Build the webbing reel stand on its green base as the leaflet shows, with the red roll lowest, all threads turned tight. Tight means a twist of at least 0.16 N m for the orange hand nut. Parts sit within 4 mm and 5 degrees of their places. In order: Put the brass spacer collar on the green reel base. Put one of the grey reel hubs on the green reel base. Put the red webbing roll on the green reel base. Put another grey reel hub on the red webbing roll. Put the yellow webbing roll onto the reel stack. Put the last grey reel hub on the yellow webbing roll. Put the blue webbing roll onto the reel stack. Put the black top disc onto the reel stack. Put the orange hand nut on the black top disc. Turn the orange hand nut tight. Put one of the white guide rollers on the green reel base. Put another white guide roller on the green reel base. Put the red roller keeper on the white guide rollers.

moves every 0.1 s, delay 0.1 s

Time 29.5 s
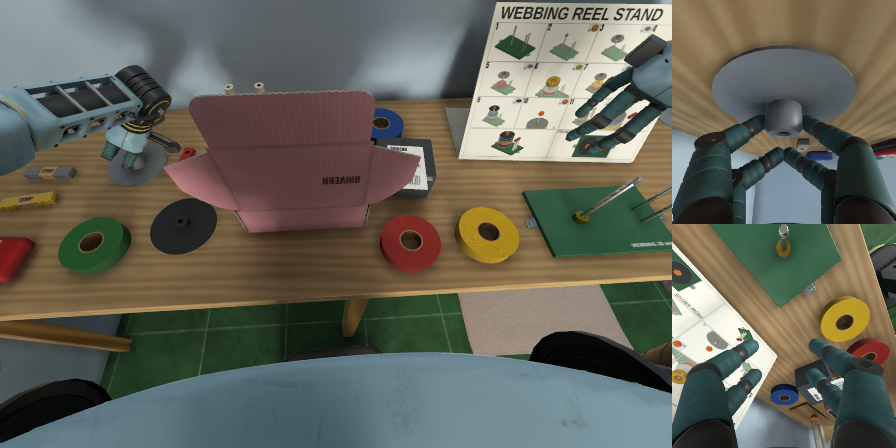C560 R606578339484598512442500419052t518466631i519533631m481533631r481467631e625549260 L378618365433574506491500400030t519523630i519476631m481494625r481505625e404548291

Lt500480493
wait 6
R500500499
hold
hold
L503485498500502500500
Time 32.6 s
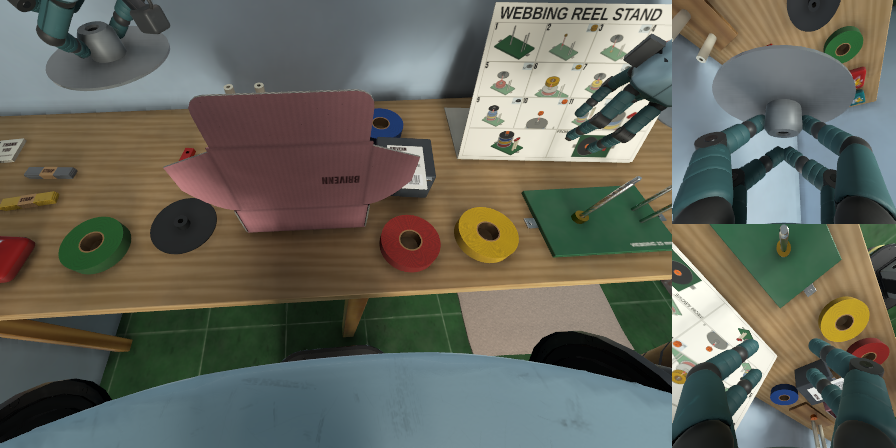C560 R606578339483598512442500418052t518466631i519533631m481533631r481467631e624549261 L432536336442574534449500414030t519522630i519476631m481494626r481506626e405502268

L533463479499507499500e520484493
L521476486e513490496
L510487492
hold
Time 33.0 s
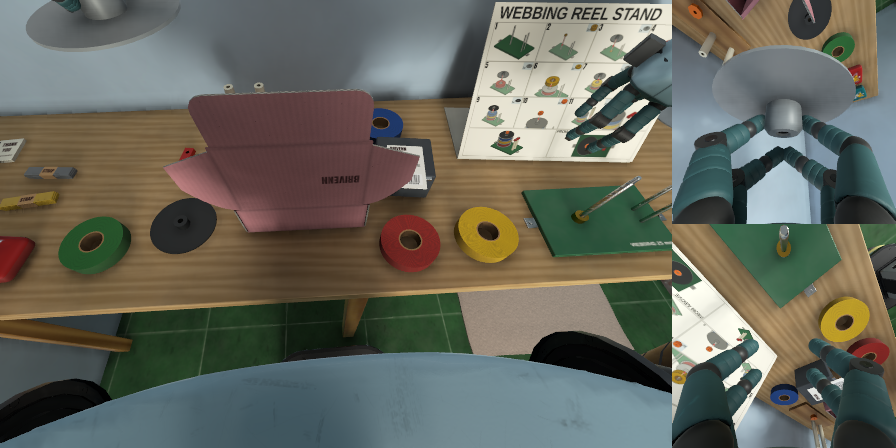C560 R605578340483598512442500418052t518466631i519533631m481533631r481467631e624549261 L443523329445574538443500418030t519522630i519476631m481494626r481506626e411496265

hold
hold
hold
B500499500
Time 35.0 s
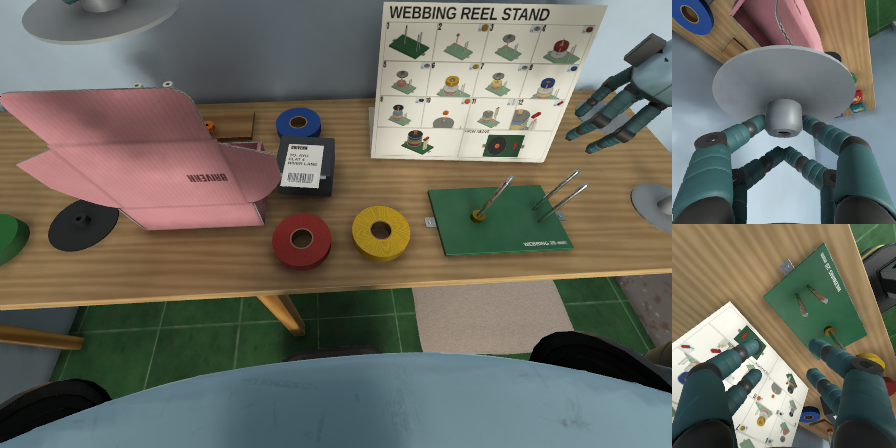C560 R606578340483598512442500418052t518466631i519533631m481533631r481467631e621549261 L444522329446575538442500418030t519523631i519476631m481494626r481506626e409495265

B493435500
B493434501
B494433501
B494432501
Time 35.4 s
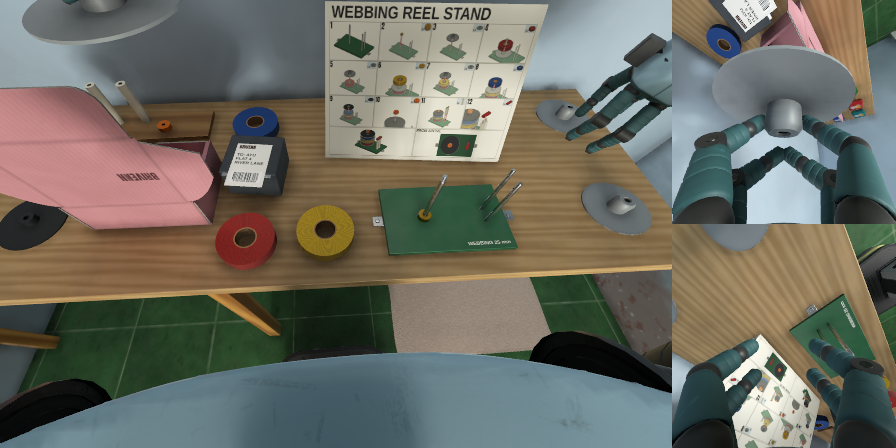C560 R606578340483598512442500418052t518466631i519533631m481533631r481467631e621549261 L444522328446575538442500418030t519523631i519476631m481494626r481506626e408495265

B493433501
B493433501
B493434500
B493435500
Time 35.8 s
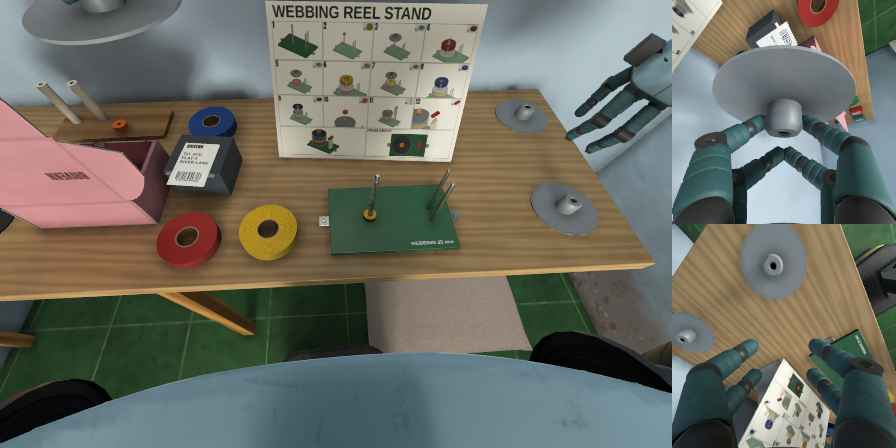C560 R605578339483598512442500418052t518466631i519533631m481533631r481467631e621549261 L444522328446575538442500418030t519523631i519476631m481494626r481506626e408495265

L499500499 B493437500
B494439501
B494442501
B494444501
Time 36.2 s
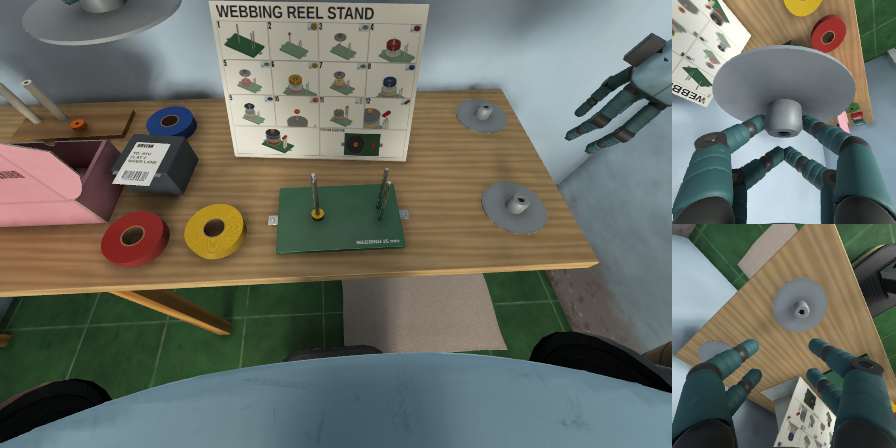C560 R605578340483598512442500418052t518466631i519533631m481533631r481467631e621549261 L444522329446575538442500418030t519523631i519476631m481494626r481506626e408495265

B495447500
B495451500
B495455500
B496458501
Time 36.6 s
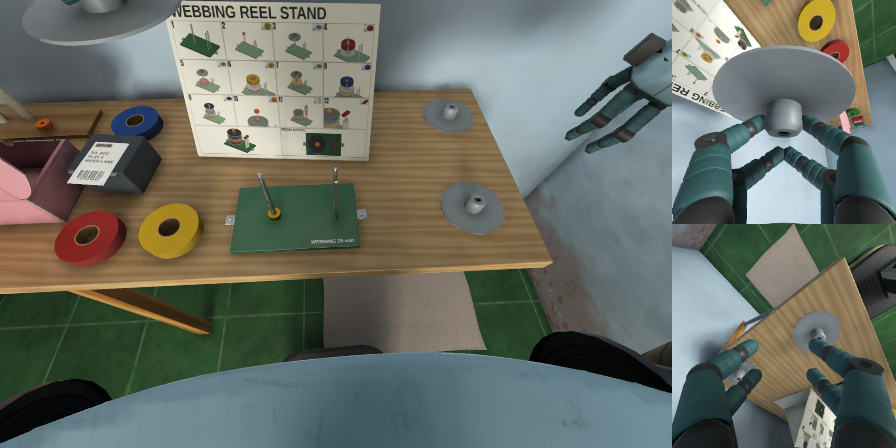C560 R605578340483598512442500418052t518466631i519533631m481533631r481467631e621549261 L444522329446575538442500418030t519523631i519476631m481494626r481506626e409495264

B497462501
B497467500
B497472500
B497476500
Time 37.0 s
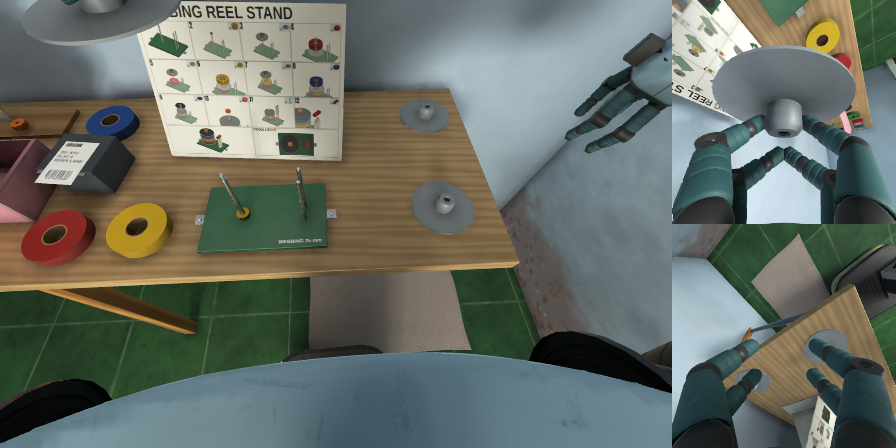C560 R605578340483598512442500418052t518466631i519533631m481533631r481467631e622549261 L444522329446575538442500418030t519523631i519476631m481494626r481506626e410495264

B498481500
B499486500
B499492500
hold
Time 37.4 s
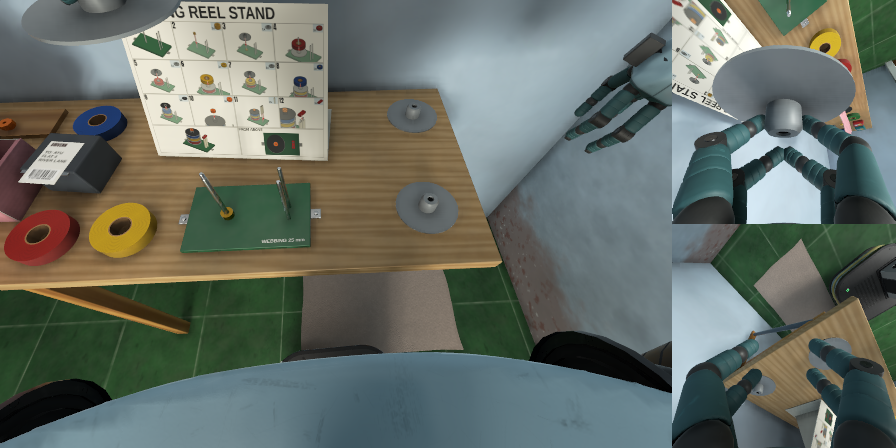C560 R605578340483598512442500418052t518466631i519533631m481533631r481467631e623549261 L444522329446575538442500418030t519523631i519476631m481494626r481506626e411495265

hold
hold
hold
hold
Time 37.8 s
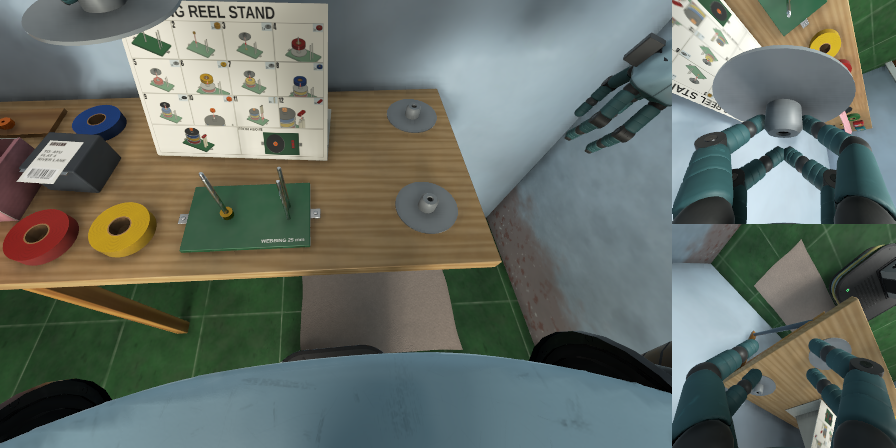C560 R605578340484598512442500418052t518466631i519533631m481533631r481467631e625549261 L444522329446575538442500418030t519523631i519476631m481494626r481506626e412495265

L500513499
L497527498
L495545498
L494556498
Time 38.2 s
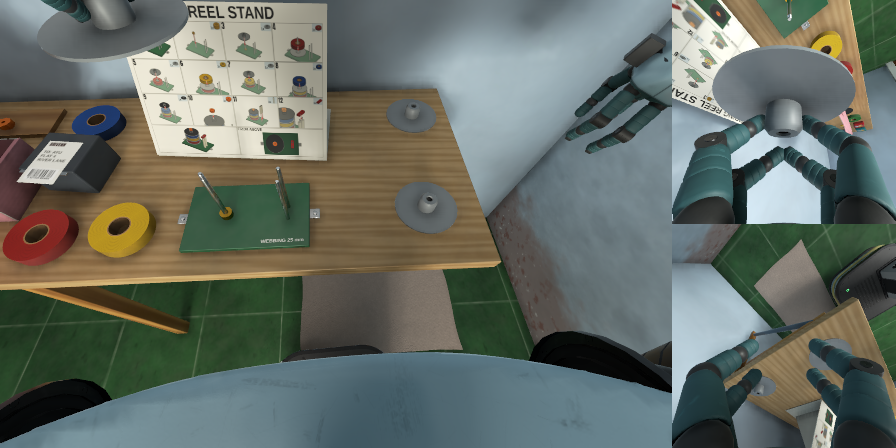C560 R605578340483598512442500418052t518466631i519533631m481533631r481467631e624549261 L444526329446575538442500418030t519523631i519476631m481494626r481506626e411496265

L495563498e488514509
L496566497501501500500e490514511
L496567497e492515512
L495566497e494516515
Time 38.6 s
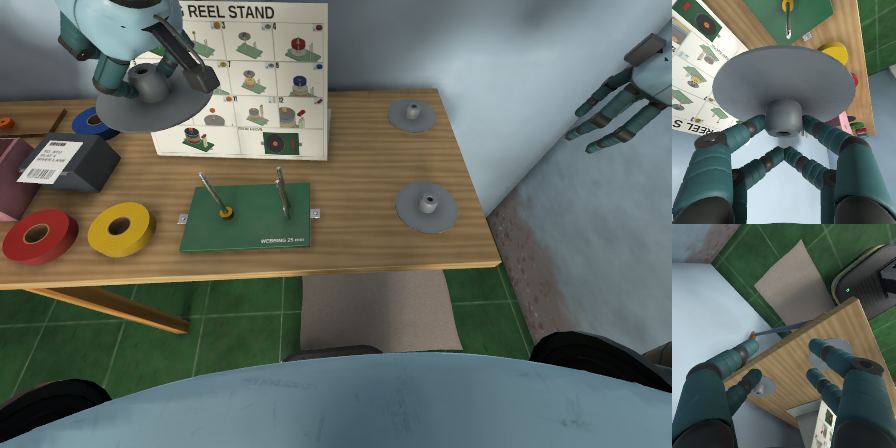C560 R606578339483598512442500418052t518466631i519533631m481533631r481467631e624549261 L443548328445574539442500418030t519523631i519476631m481494626r481506626e407501268

L495566497e496517517
L495565497
L496557497
L497547498
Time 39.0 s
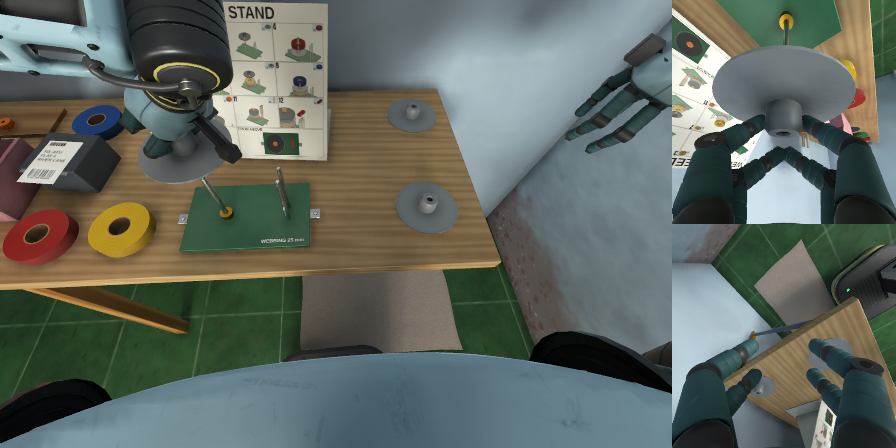C560 R606578339483598512442500418052t518466631i519533631m481533631r481467631e624549261 L441570328445574540442501419030t519523631i519476631m481494626r481506626e406506273

L498529498
L499515498
hold
hold
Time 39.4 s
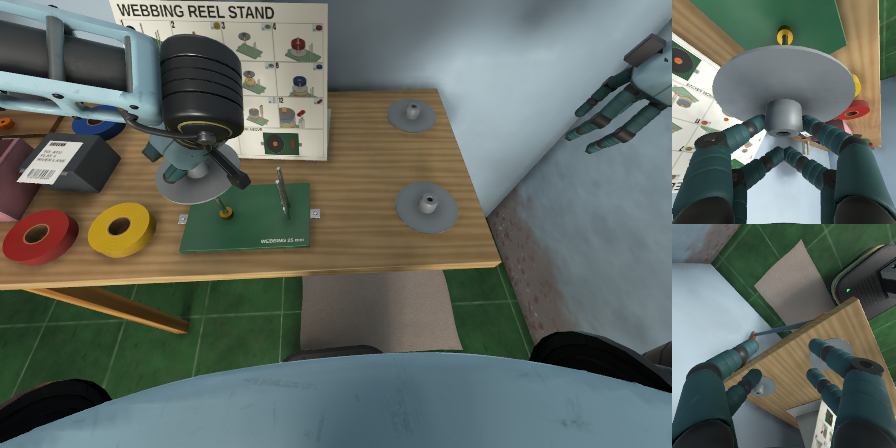C560 R606578339483598512442500418052t518466631i519533631m481533631r481467631e624549261 L441580328445574540442500419030t519523631i519476631m481494626r481506626e406510277

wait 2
L498501499
L498504500
L498506500
L498507500
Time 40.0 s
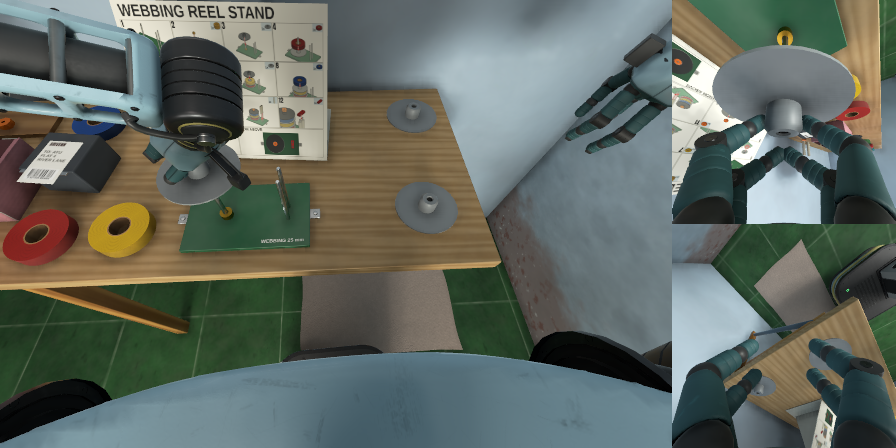C560 R606578339483598512442500418052t518466631i519533631m481533631r481467631e624549261 L441581328446574540442501419030t519523631i519476631m481494626r481506626e406510278

L499506499
L499507498
L499507498
L499507499
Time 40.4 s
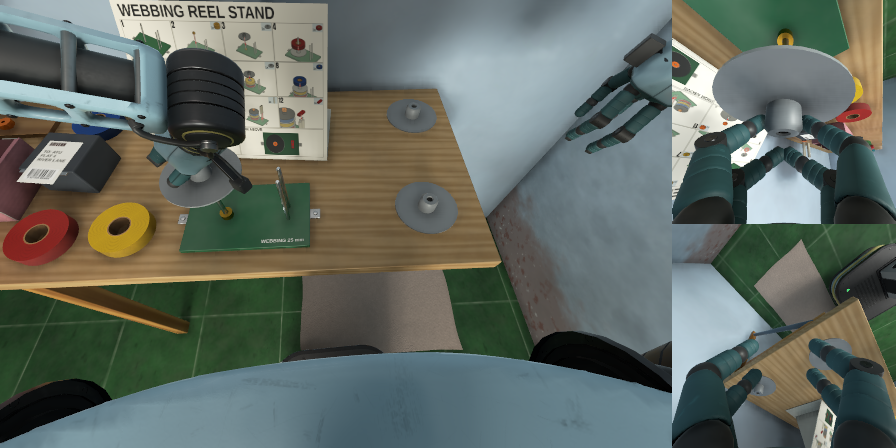C560 R606578339483598512442500418052t518466631i519533631m481533631r481467631e624549261 L441583328446574540442501419030t519523631i519476631m481494626r481506626e406511279

L499507499
L499506499
L499504499
hold
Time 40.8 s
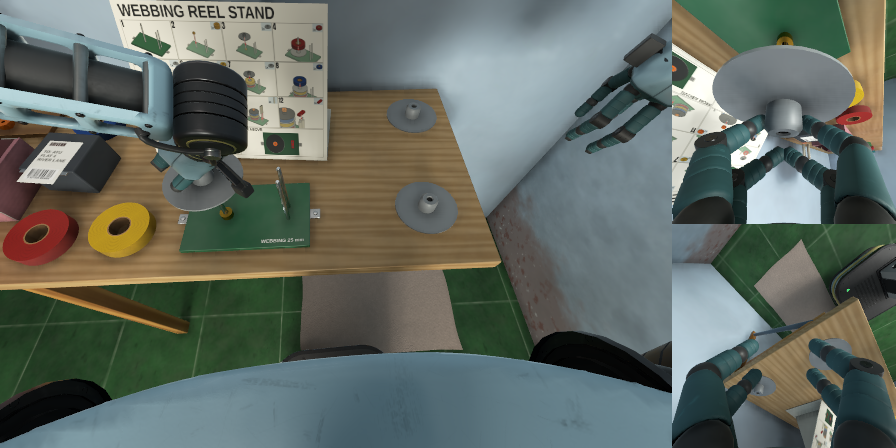C560 R606578339483598512442500418052t518466631i519533631m481533631r481467631e624549261 L440586328446574540442501419030t519523631i519476631m481494626r481506626e406512280

hold
hold
L499510498
L499521498i500532485
L500531498
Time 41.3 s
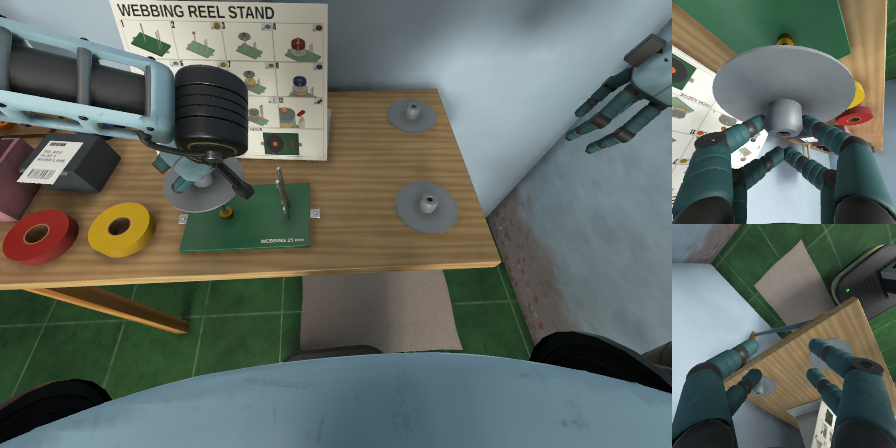C560 R606578339483598512442500418052t518466631i519533631m481533631r481467631e624549261 L440587328446574540442501419030t519523631i519476631m481494626r481506626e406513280

L500535499
L500537499
L499537498
L499536498
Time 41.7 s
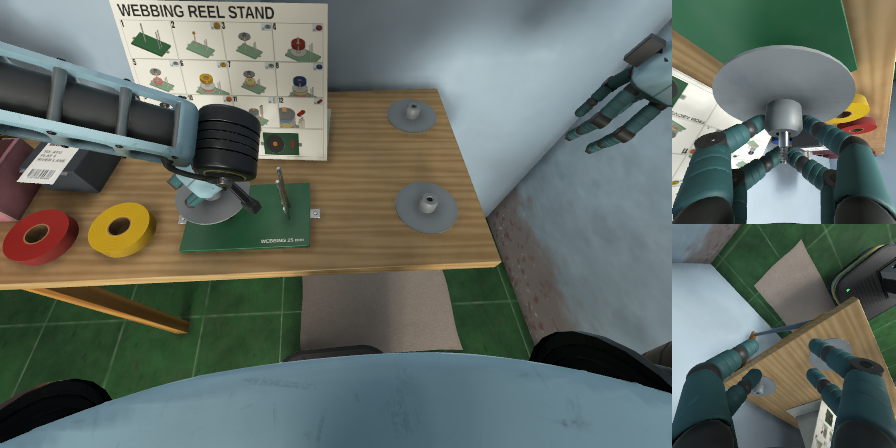C560 R606578339483598512442500418052t518466631i519533631m481533631r481467631e624549261 L440598328445574539442500419030t519523631i519476631m481494626r481506626e409517285

L499534498e501525513
L500529498e499523511
L499523498t500485496i500525490m500508496r500491496
L499514499t500495499i500509498m500503499r500497499
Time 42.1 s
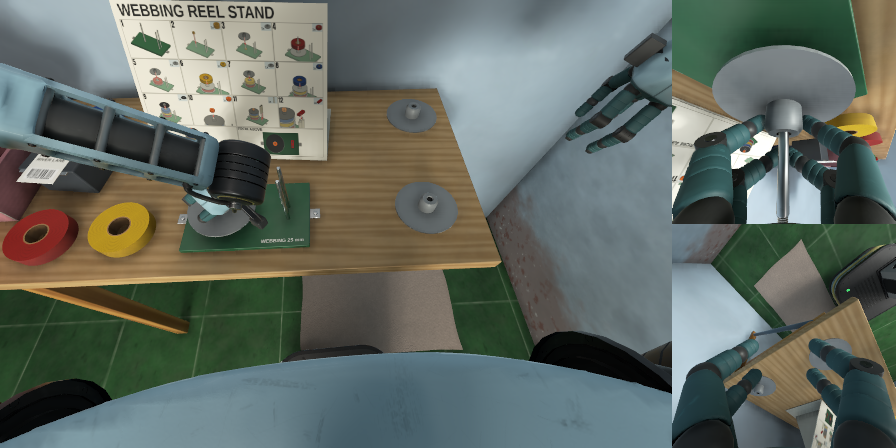C560 R606578339483598512442500418052t518466631i519533631m481533631r481467631e624549261 L440609328445574539442500419030t519523631i519476631m481494626r481506626e410524289

Lt500501500i500499500m500499500r500501500
Lt500503500i500497500m500497500r500503500
Lt500505500i500495500m500495500r500505500
L499500499t500510500i500490500m500482503r500518503
